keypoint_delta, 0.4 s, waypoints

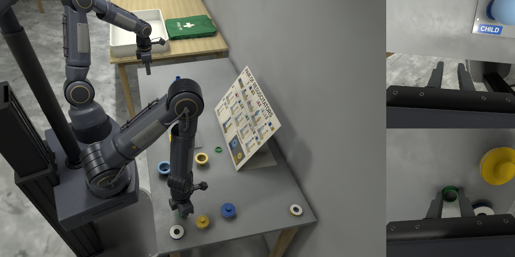R -52 1014 521, 0 100 0, 44 0 -90, 28. L -236 807 1192, 0 100 0, 21 0 -98, 27. Base. Camera 1749, -1 72 70, 100 1 0

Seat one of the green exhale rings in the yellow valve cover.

R499397565509500491499500514 L500500500500500500500500500 B500500500
